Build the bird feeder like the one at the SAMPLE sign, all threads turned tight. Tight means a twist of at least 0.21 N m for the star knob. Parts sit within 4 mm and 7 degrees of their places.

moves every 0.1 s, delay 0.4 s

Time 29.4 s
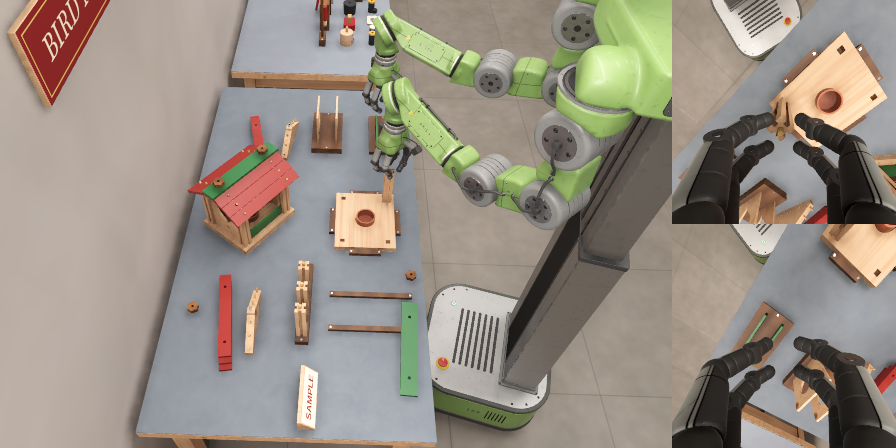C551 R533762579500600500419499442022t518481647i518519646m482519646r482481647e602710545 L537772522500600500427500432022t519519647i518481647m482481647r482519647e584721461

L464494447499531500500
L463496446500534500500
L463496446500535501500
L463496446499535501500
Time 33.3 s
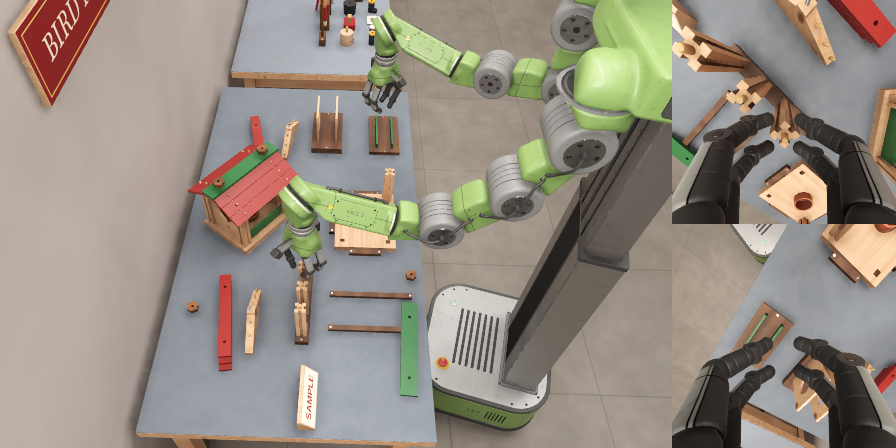C551 R533762579500600500419500442022t518481647i518519646m482519646r482481647e602710545 L480777442500600500432500573021t519519647i518481647m482481647r482519647e556727437

L502505500500498500500
L502504500500498500500
L501502500
hold
hold
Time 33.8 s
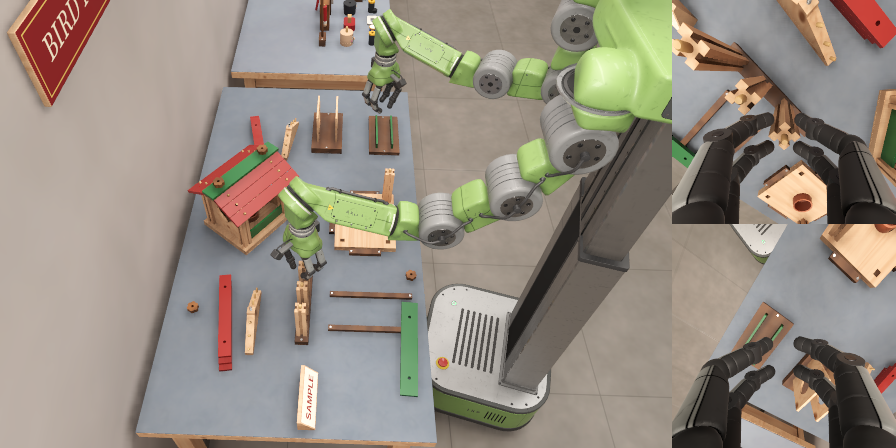C551 R533762579500600500419500442022t518481647i518519646m482519646r482481647e602710545 L480779442500600500431500572021t519519647i518481647m482481647r482519647e556728437

hold
Lt500495500i500505500m500506500r500494500
hold
Lt500494500i500505500m500506500r500494500
Lt500494500i500505500m500506500r500494500
Lt500495500i500505500m500506500r500494500
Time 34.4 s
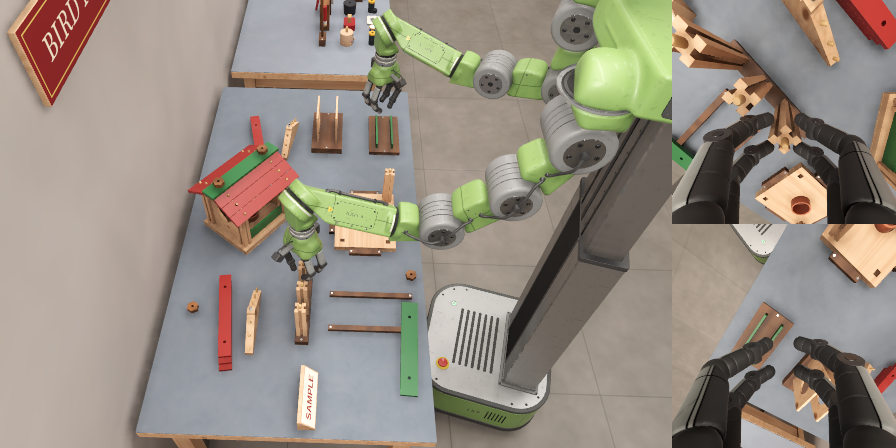C551 R533762579500600500419500442022t518481647i518519646m482519646r482481647e602710545 L480780442500600500430500571021t519519647i518481647m482481647r482519647e556728437

Lt500494500i500505500m500506500r500494500
Lt500494500i500506500m500506500r500494500
Lt500498499i500502499m500503499r500497499
Lt500493496i500512494m500513493r500488494
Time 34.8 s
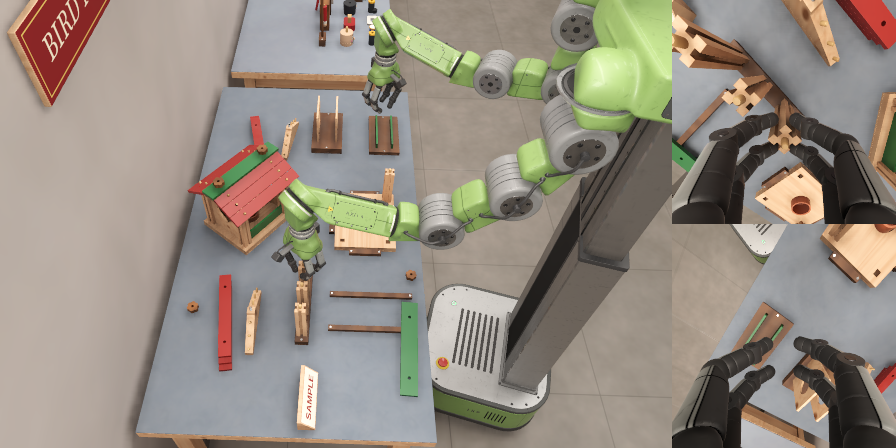C551 R533762579500600500419500442022t518481647i518519646m482519646r482481647e602710545 L480780442500600500430500571009t519512647i518487647m482487647r482513647e556728437

Lt499486492i500521488m500522487r500479488
Lt499482490i500526485m500526484r500474484
Lm500524486r500475486
Lt499484491i500524487
hold
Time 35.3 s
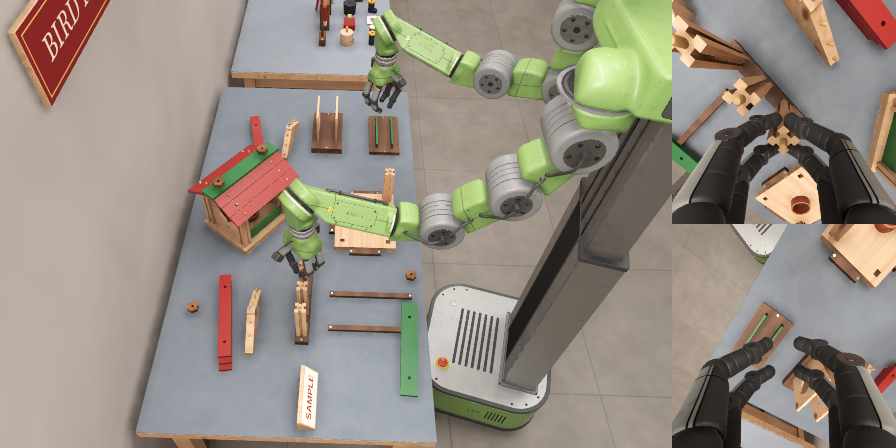C551 R533762579500600500419500442022t518481647i518519646m482519646r482481647e602710545 L480780442500600500430500571001t519508647i518490647m482492647r482508647e556728437

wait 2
L501495500
L501490500
L501484501
L502480502
L504476508500498500500
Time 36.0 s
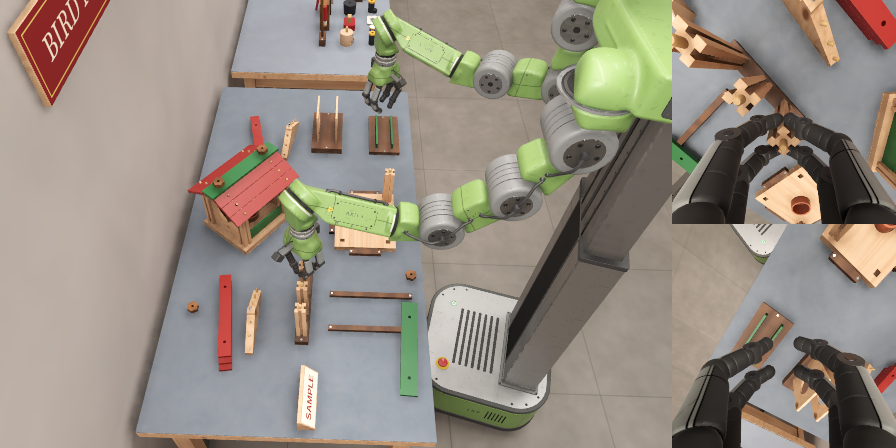C551 R533762579500600500419500442022t518481647i518519646m482519646r482481647e602710545 L480780442500600500430500571000t519506646i518492646m482494646r482507646e556728437

L507475516500494500500
L511477530500487500500
L515482543500481499500
L518488552500474499500
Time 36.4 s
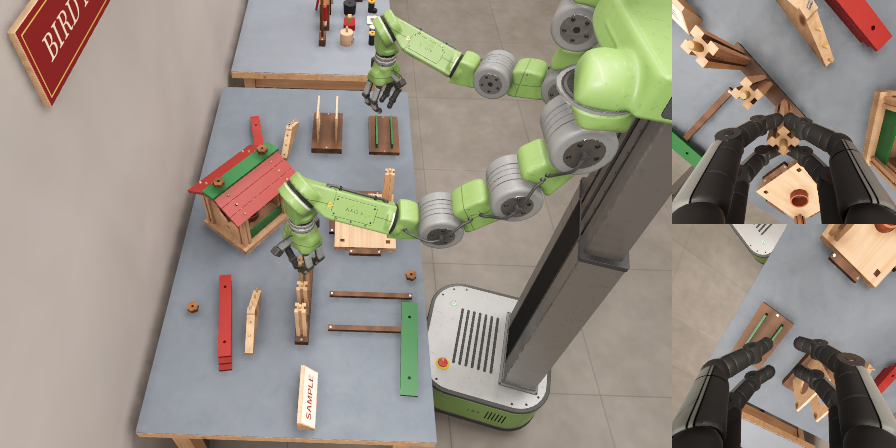C551 R533762579500600500419500442022t518481647i518519646m482519646r482481647e602710545 L479774443499600500430500571000t519506646i518492646m482494646r482507646e556727437

L519493558500468500500
L520497560501463500500
L520499560501461500500
L520499559501460500500
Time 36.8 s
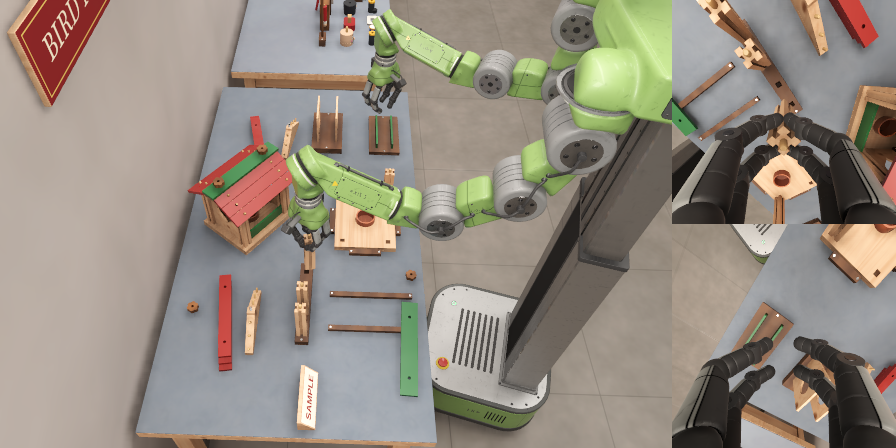C551 R533762579500600500419500442022t518481647i518519646m482519646r482481647e602710545 L484765455499600500418500557000t519506646i518492646m482494646r482507646e557725442

L520499560501460500500
L520501560501462500500
L519504558501465500500e501491527
Re498500501 L518508553501471500500e500495526
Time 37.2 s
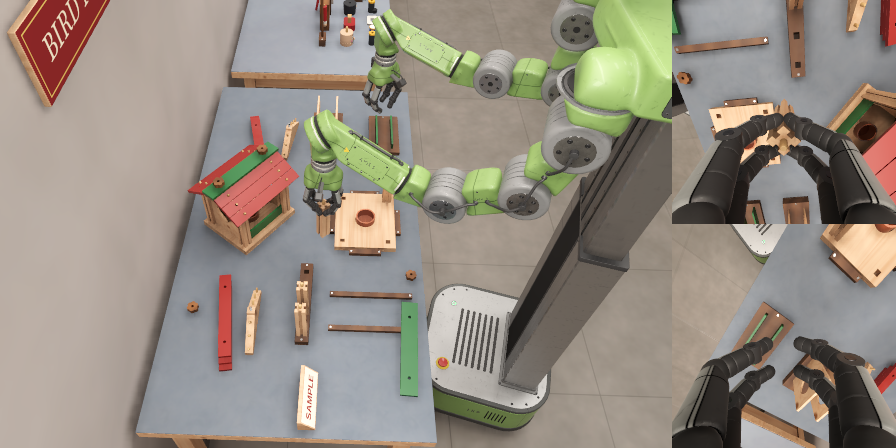C551 R533762579500600500419500442022t518481647i518519646m482519646r482481647e602710545 L492763481499600499400499508000t519506646i518492646m482494646r482507646e561722452

L516513546501477500500
L511517533502485500500
L507519520501492500500
L504517509501496500500
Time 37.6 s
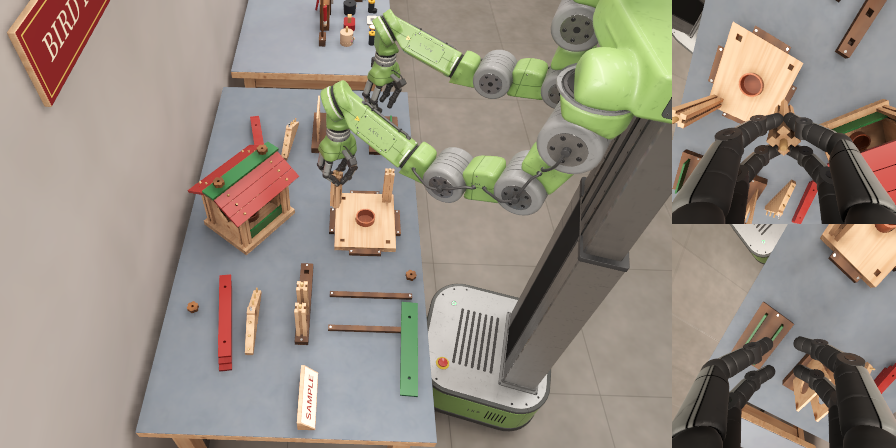C551 R533762579500600500419500442022t518481647i518519646m482519646r482481647e602710545 L501764507499600499412499453000t519506646i518492646m482494646r482507646e563718464

L502511502
L501506498
hold
hold
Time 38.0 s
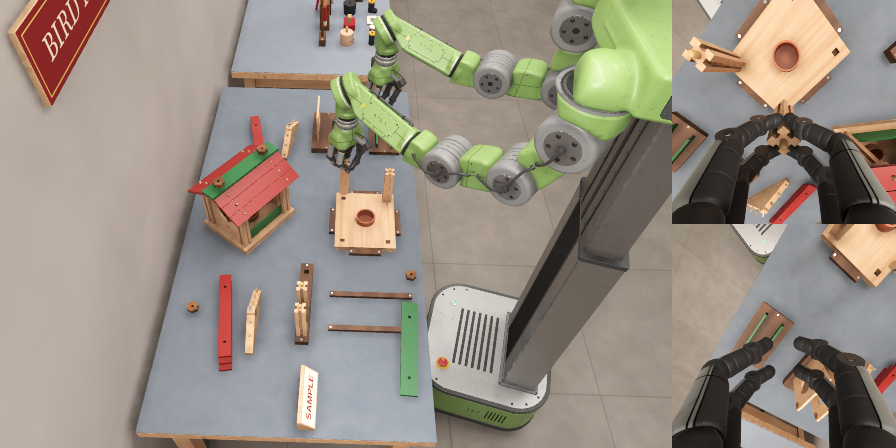C551 R533762579500600500419499442022t518481647i518519646m482519646r482481647e602710545 L506772523500600499426499433000t519506646i518492646m482494646r482507646e564717472

hold
hold
hold
L501499498
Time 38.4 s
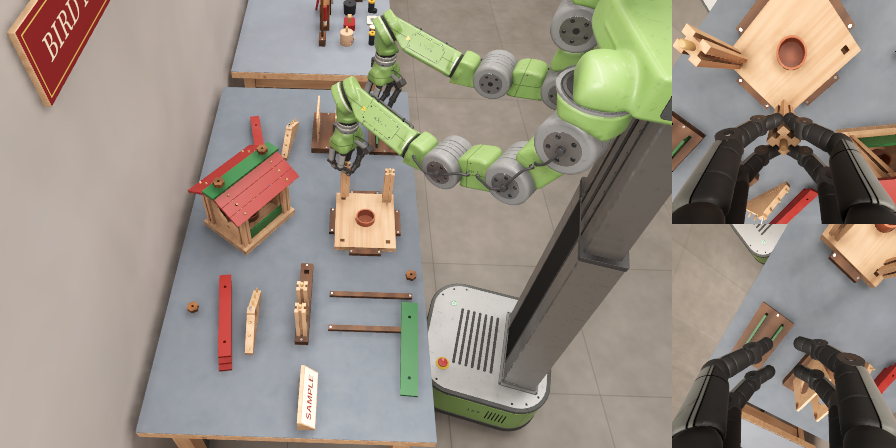C551 R533762579500600500419500442022t518481647i518519646m482519646r482481647e602710545 L506775524500600500427500432000t519506646i518492646m482494646r482507646e564718472

hold
L500499498
Li501524486m501523487r501476486
hold
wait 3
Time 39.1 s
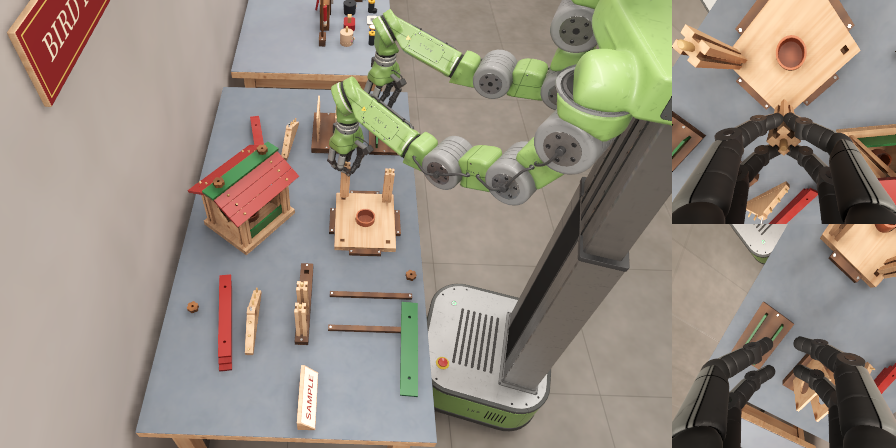C551 R533762579500600500419499442022t518481647i518519646m482519646r482481647e602710545 L506775524500600500427500432000t519506646i518492646m482494646r482507646e564718472

hold
L501500499
L500501500500502500500
L500501501
hold
L501501499
L501502498
L501503498
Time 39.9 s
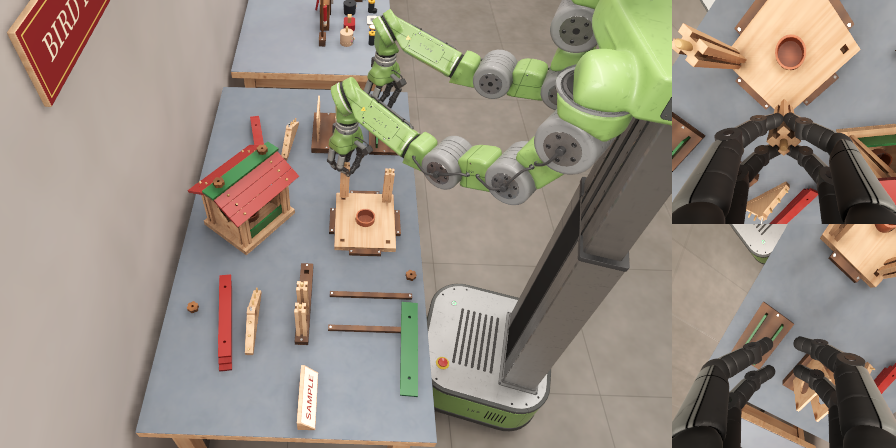C551 R533762579500600500419499442022t518481647i518519646m482519646r482481647e602710545 L506775524500600500426500433000t519506646i518492645m482494646r482507646e564718472

L501504499
L501504499i501524487m501523488r501476486
L501504499
L500504499
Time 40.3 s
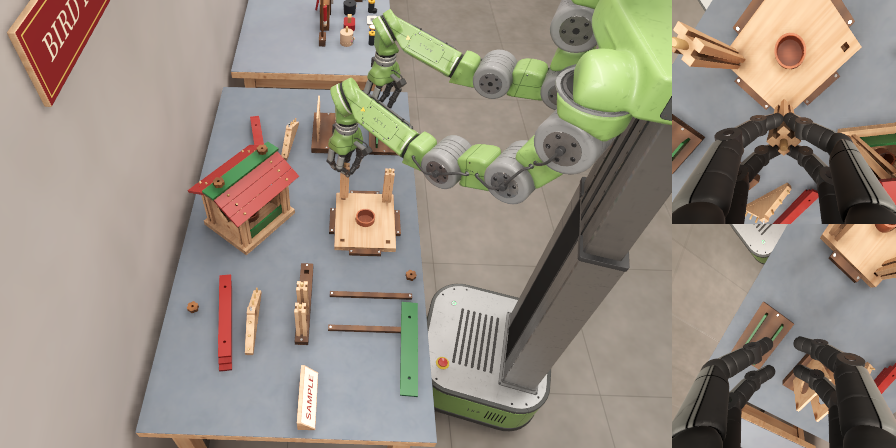C551 R533762579500600500419499442022t518481647i518519646m482519646r482481647e602710545 L506776524500600500425500433000t519506646i518492645m482494646r482507646e564718472

L501504499i501524487m501523488r501476486
L501504498i501524487m501523487r501476486
L501504498i501524487m501523487r501476486
L501502499i501524487m501523487r501476486
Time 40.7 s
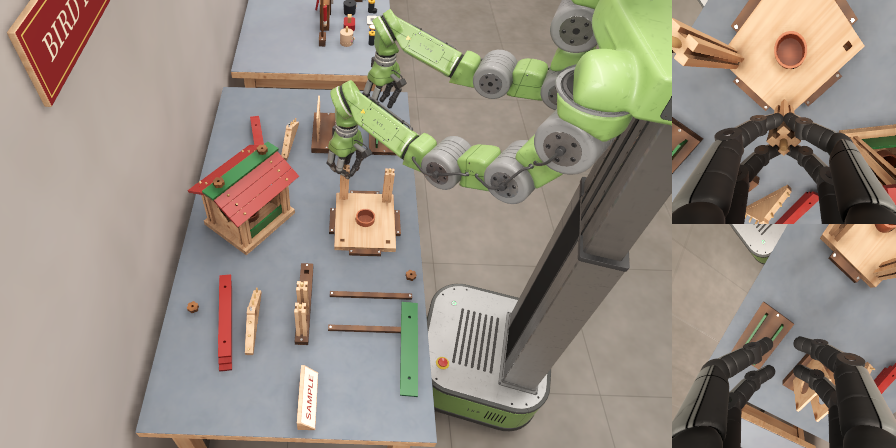C551 R533762579500600500419499442022t518481647i518519646m482519646r482481647e602710545 L506778524500600500426500433000t519506646i518492645m482494646r482507646e564718472

L501501499i501524487m501523487r501476486
Li501524487m501523488r501476486
Li501524487m501523488r501476486
Li501524487m501523488r501476486
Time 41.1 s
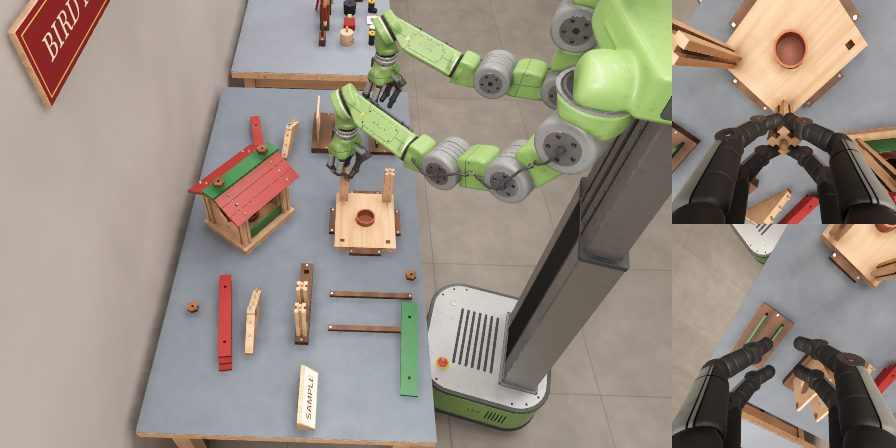C551 R533762579500600500419499442022t518481647i518519646m482519646r482481647e602710545 L506781524500600500426500433000t519506646i518492645m482494646r482507646e564719472

L501501499500501500500t499492496i501513494m501512494r501487494
Lt499500500i500501500m500501500r500499500
Lt500501500i500499500m500499500r500501500
Lt500501500i500499500m500499500r500501500
Lt500502499i500498499m500498499r500501499
Lt500502499i500498499m500498499r500502499
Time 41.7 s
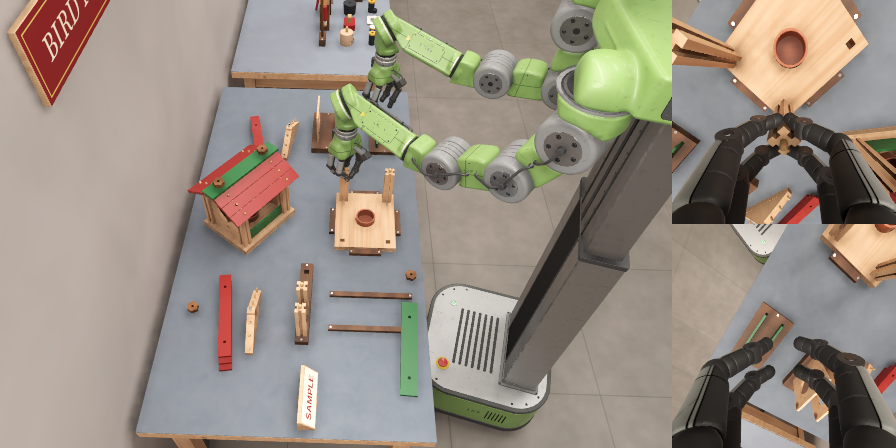C551 R533762579500600500419499442022t518481647i518519646m482519646r482481647e602710545 L506781524500600500425500434000t519506646i518492646m482494646r482507646e563719472

Lt499509500i500491500m500490500r500509500
Lt499511501i500489501m500488500r500511500
Lt499508501i500492501m500491501r500508501
Lt500503501i500498501m500497501
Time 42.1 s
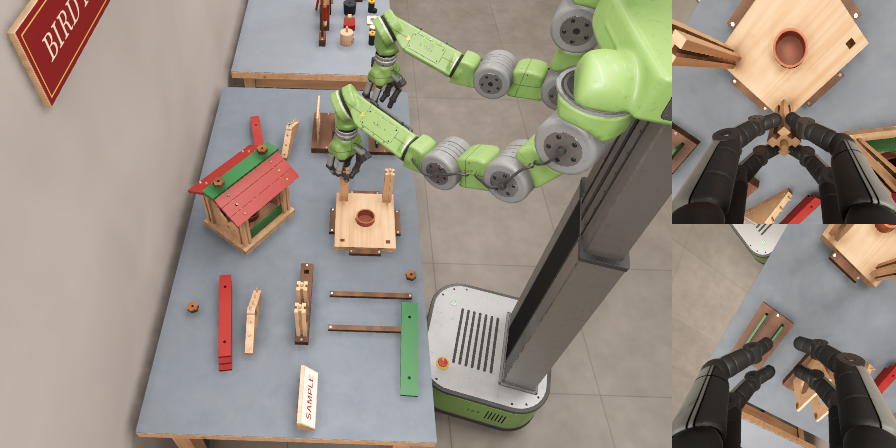C551 R533762579500600500419499442022t518481647i518519646m482519646r482481647e602710545 L506781524500600500425500434003t519509646i518489646m482491646r482510646e563719472

L501495498
L501490498m500501500
L501484498500499500500r500499500
L500476495500498500500
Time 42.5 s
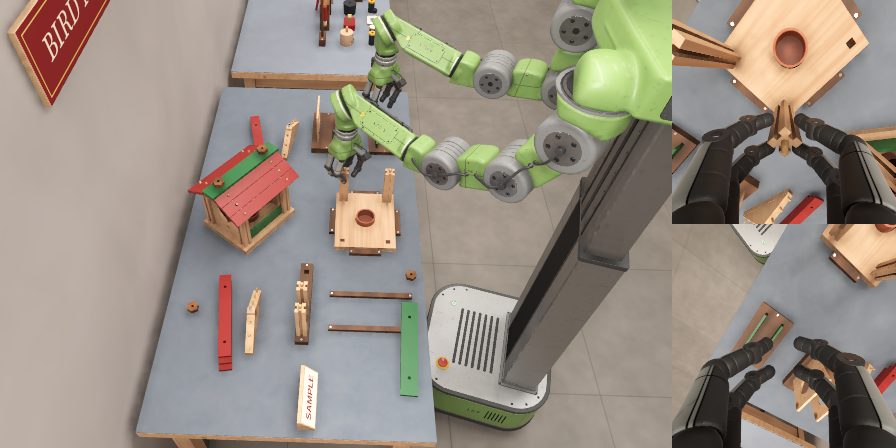C551 R533762579500600500419499442022t518481647i518519646m482519646r482481647e602710545 L506781524500600500425500434023t519519646i518480646m482481646r482519646e564719472

L497472487500496500500
L495474475500492500500
L491479460500486500500
L487485447500479499500
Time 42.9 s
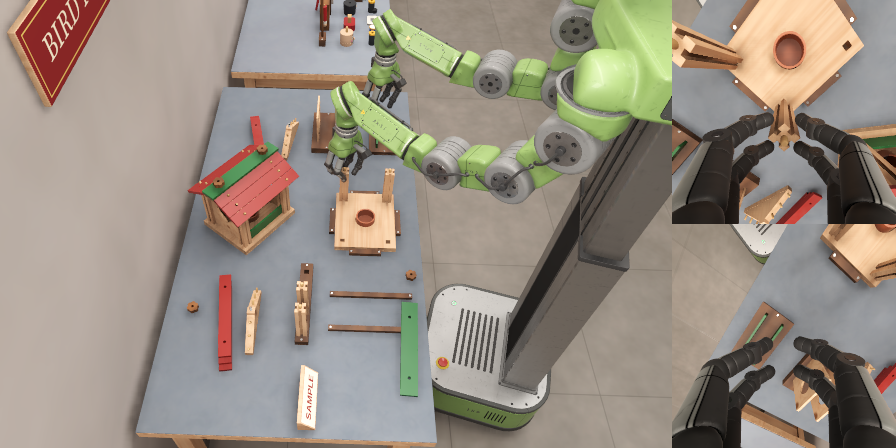C551 R533762579500600500419499442022t518481647i518519646m482519646r482481647e602710545 L506777524500600500425500433023t519519647i518481647m482481647r482520647e564718472

L485490440500474499500
L484493437500470500500
L484495435499467500500
L484496436499465499500
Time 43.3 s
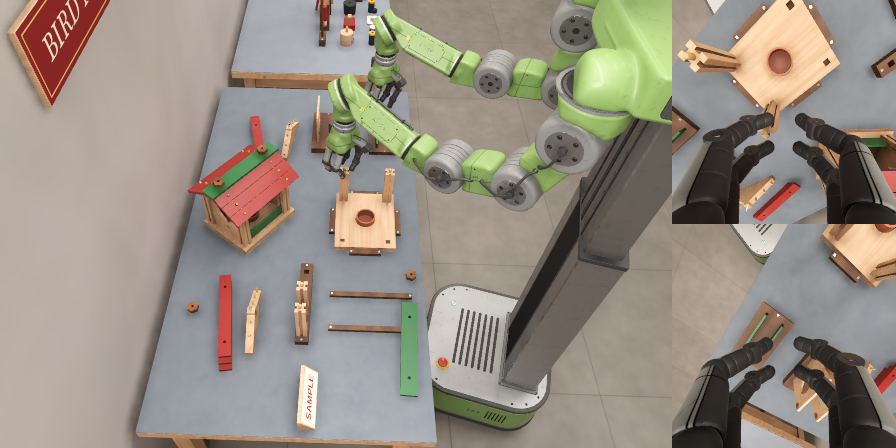C551 R533762579500600499419499442022t518481647i518519646m482519646r482481647e602710545 L503767514499600500434499424022t519519647i518481647m482481647r482519647e564717466

L484496436500464499500
L485496436500464500500
L485496436499465500500
L484497436499467500500
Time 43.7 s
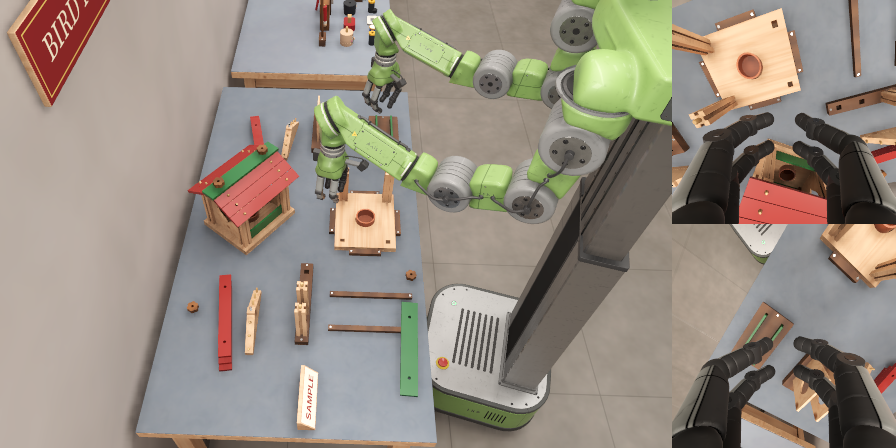C551 R533762579500600500419499442022t518481647i518519646m482519646r482481647e602710545 L495763487499600500473500404022t519519647i518481647m482481647r482519647e564718454

L484498438499470500500
L485502441499474500500
L488506449499480501500
L492512461500486501500
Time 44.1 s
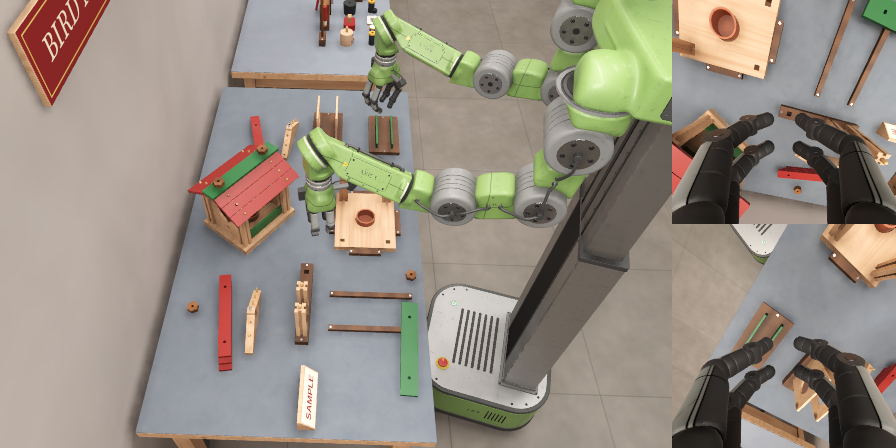C551 R533762579500600500419499442022t518481647i518519646m482519646r482481647e602710545 L488762459500600501527501404022t519519647i518481647m482481647r482519647e562716443

L495514476500492501500
L498513489499496501500
L500508497
L501503500
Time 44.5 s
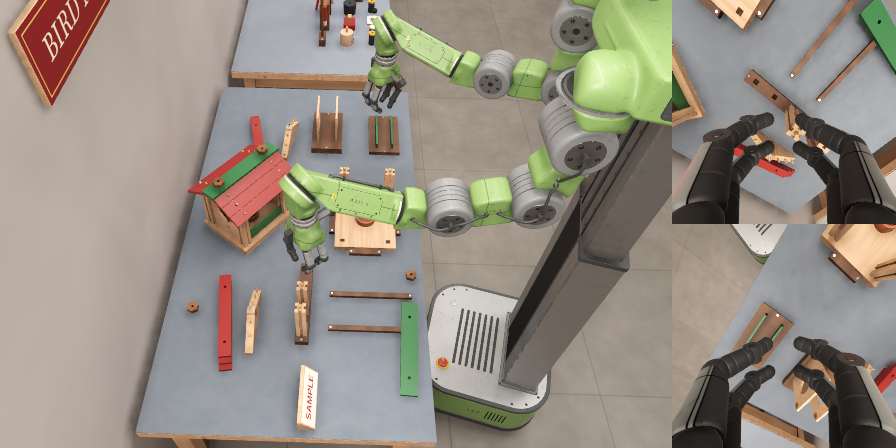C551 R533762579500600500419500442022t518481647i518519646m482519646r482481647e602710545 L481763434500600500562500422022t519519647i518481647m482481647r482519647e557713434

hold
hold
hold
hold
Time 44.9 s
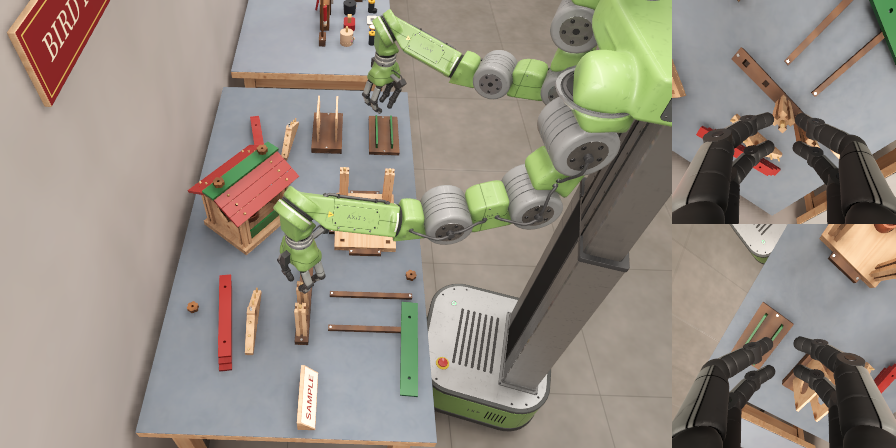C551 R533762579500600500419500442022t518481647i518519646m482519646r482481647e602710545 L479769427500600500569500427022t519519647i518481647m482481647r482519647e556715431

hold
L501499502
hold
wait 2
Re499495500 L501502500e499494500
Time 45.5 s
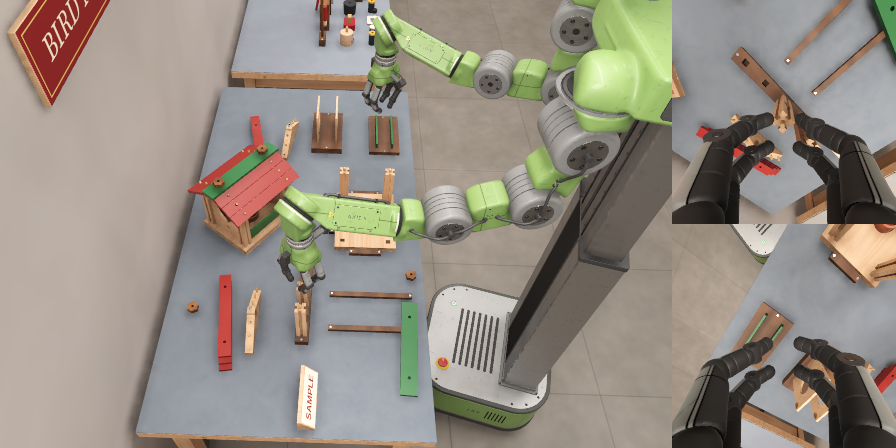C551 R533762579500600500419500442022t518481647i518519646m482519646r482481647e602710545 L479769427500600500569500427022t519519647i518481647m482481647r482519647e556715431

L501506500e499495500
L501511500e498502500
L501516500
L500517500500500500500
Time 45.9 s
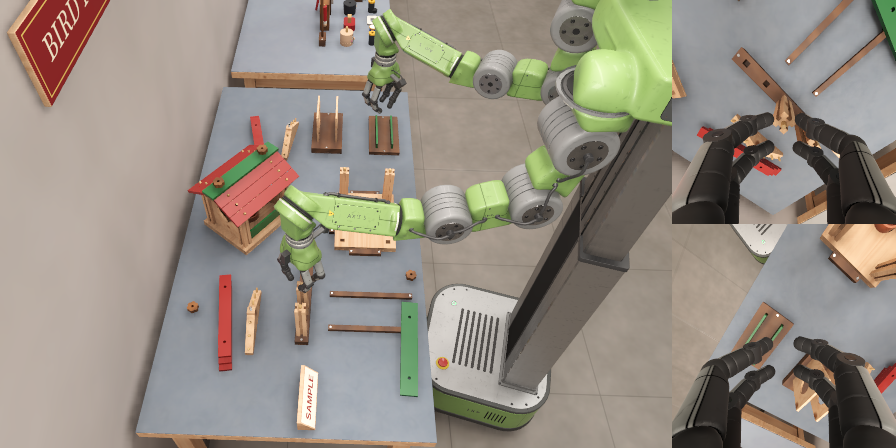C551 R533762579500600500419500442022t518481647i518519646m482519646r482481647e602710545 L479769427500600500568500427022t519519647i518481647m482481647r482519647e556715431

L501517500
L502514500
L501508500
hold
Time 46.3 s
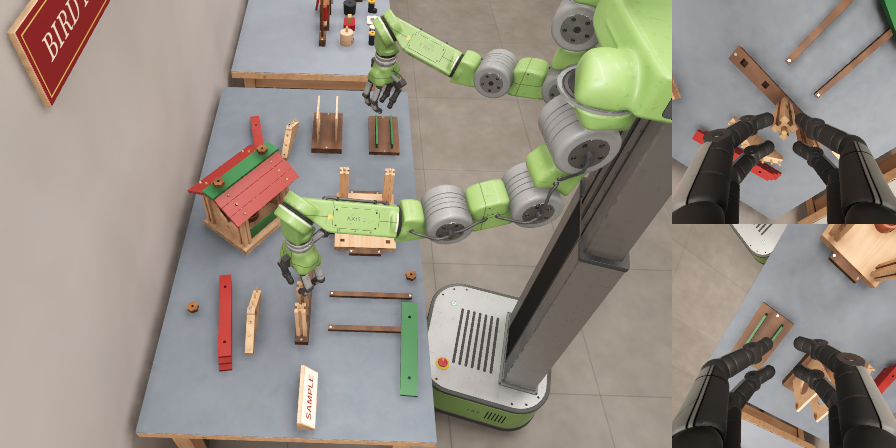C551 R533762579500600500419500442022t518481647i518519646m482519646r482481647e602710545 L479774427500600500568500427022t519519647i518481647m482481647r482519647e556715431

L502500500
hold
L501499500
Lt500497500i500503500m500503500r500497500
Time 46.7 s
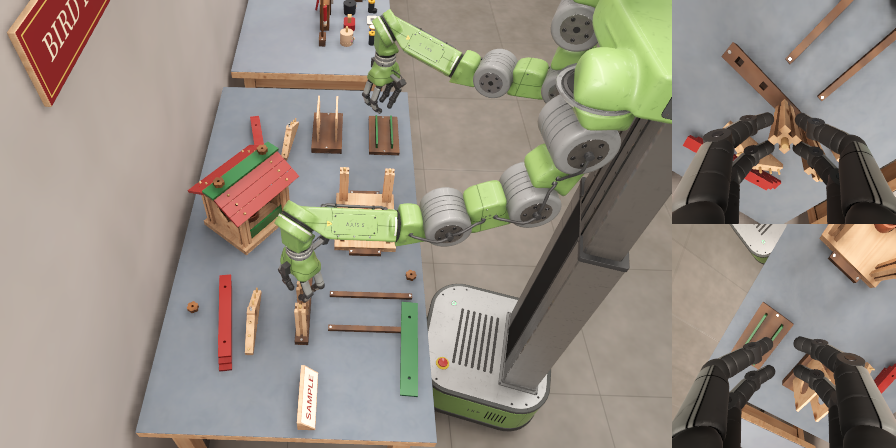C551 R533762579500600500419500442022t518481647i518519646m482519646r482481647e602710545 L479780427500600500568500427022t519519647i518481647m482481647r482519647e556717431

Lt500494500i500505500m500505500r500495500
Li500505500m500505500r500495500
Lt500494500i500505500m500505500r500495500
Lt500494500i500505500m500505500r500495500
Lt500494500i500505500m500505500r500495500
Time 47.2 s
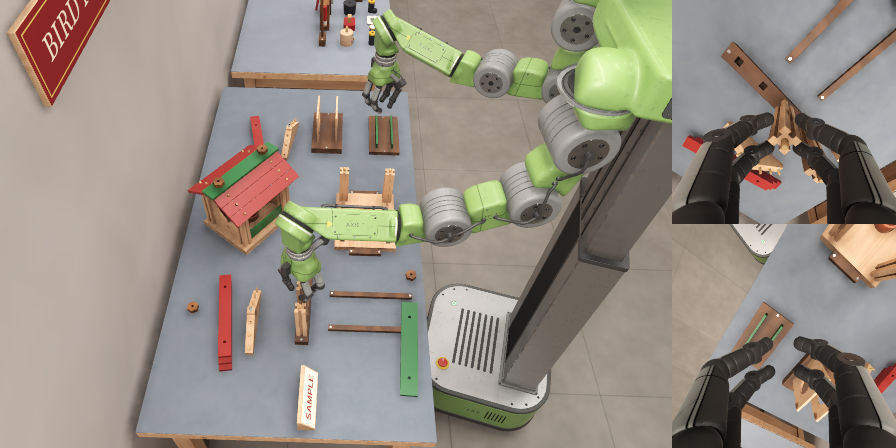C551 R533762579500600500419500442022t518481647i518519646m482519646r482481647e602710545 L479780427500600500568500427021t519519647i518481647m482482647r482518647e556717431

Lt500494500i500506500m500505500r500494500
Lt500495500i500506500m500505500r500494500
Lt500496498i500505498m500505498r500495498
Lt500490495i500514493m500515493r500486493
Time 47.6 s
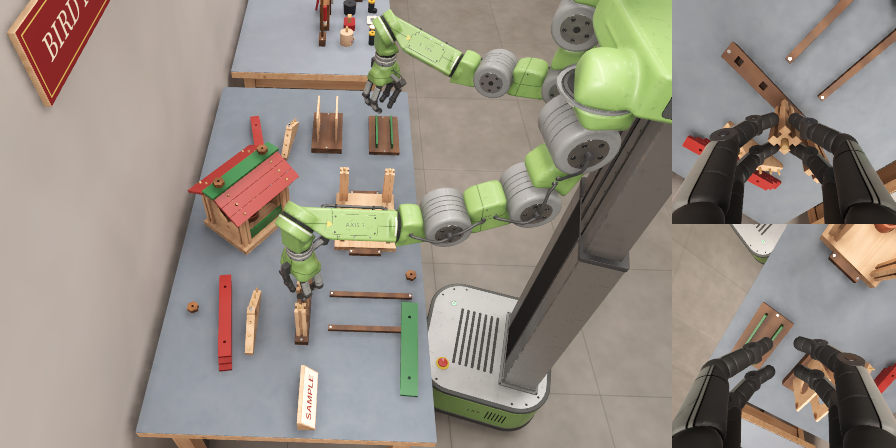C551 R533762579500600500419500442022t518481647i518519646m482519646r482481647e602710545 L479780427500600500568500427008t519511647i518487647m482488647r482512647e556717431

Lt499484490i500523486m500524486r500477486
Lt499483490i500525485m500526485r500475485
Li500524486
Lm500524487
hold
